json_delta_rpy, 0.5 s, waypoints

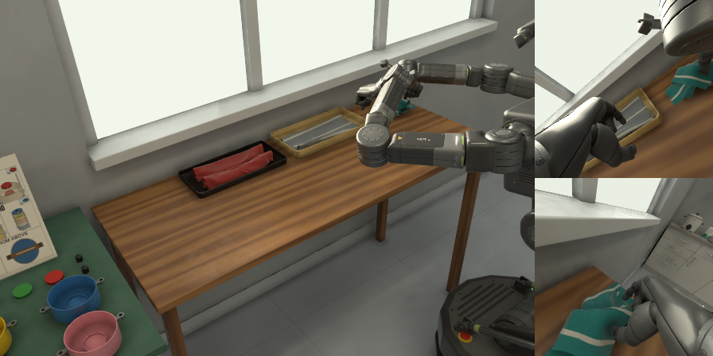R 715 -104 55, 30 0 -96, 26 -96 8, 33, tips 15 14 124, 15 80 125, 6 44 74, -10 40 66, -21 39 59. L 632 159 123, 20 0 -98, -98 0 -20, 26, tips 15 -19 124, 15 -75 126, 7 -44 74, -10 -41 66, -21 -39 59. Base. Camera -550 1330 937, 71 -44 -55, -56 -83 -6

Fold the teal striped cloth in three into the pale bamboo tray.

{"right": {"position": {"x": -0.4, "y": 0.1, "z": -4.9}, "thumb": {"thumb_x": 0.1, "thumb_y": -0.2, "thumb_z": 0.0}, "index": {"index_x": 0.1, "index_y": -0.3, "index_z": 0.0}, "middle": {"middle_x": 0.0, "middle_y": 0.0, "middle_z": -0.2}, "ring": {"ring_x": -0.1, "ring_y": 0.1, "ring_z": -0.1}, "little": {"little_x": 0.4, "little_y": 0.2, "little_z": -0.2}}, "left": {"position": {"x": 0.0, "y": -0.1, "z": 0.0}, "thumb": {"thumb_x": 0.2, "thumb_y": -0.3, "thumb_z": 0.0}, "index": {"index_x": 0.0, "index_y": 0.1, "index_z": 0.0}, "middle": {"middle_x": 0.0, "middle_y": 0.0, "middle_z": 0.1}, "ring": {"ring_x": -0.1, "ring_y": -0.1, "ring_z": -0.5}, "little": {"little_x": 0.3, "little_y": 0.0, "little_z": 0.0}}}
